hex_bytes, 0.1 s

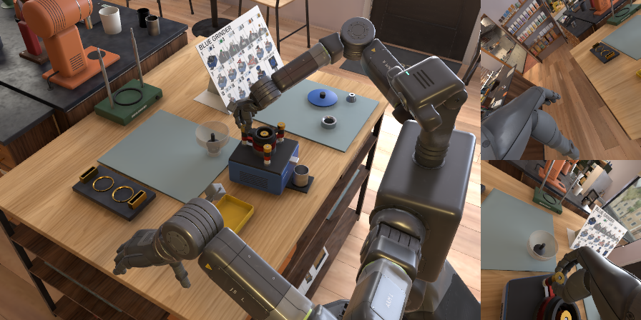R -8 957 1194, 1 100 0, -49 0 87, 17, tips 17 31 124, 23 63 125, 6 62 124, -10 41 58, -21 41 53. L -169 734 497, 0 100 0, 90 0 -44, 96, tips 15 12 123, 21 -106 124, 4 -106 125, -13 -107 122, -28 -104 102. Base. Camera 1142, -2 68 73, 100 2 0

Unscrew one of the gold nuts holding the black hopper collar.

7FF7FB7FE7FF7F95B6FBB7EF8017F68008008008008008007F480A7EE7FC80C7E6800800800800800800000800800800800800800800800800800800800800800800800800800
